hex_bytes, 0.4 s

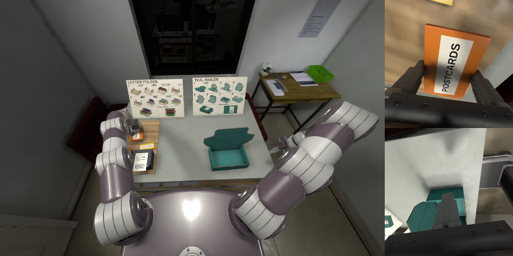R 452 702 363, -29 95 12, 6 15 -99, 0. L -408 816 587, -3 98 17, -97 1 -24, 88. Base. Camera 871, 0 80 60, 100 0 0

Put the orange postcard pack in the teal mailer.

800800800800800800FFF86274D43E7F682678B1FF800800800
